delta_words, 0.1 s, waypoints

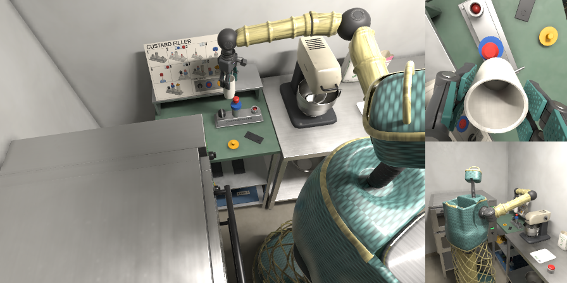R 8 911 962, -1 100 0, -54 0 -84, 57. Base. Camera 1213, -6 83 56, 100 8 0

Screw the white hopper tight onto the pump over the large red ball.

R right 76 down 5 away 8 ccw 5 close 6 B500500500
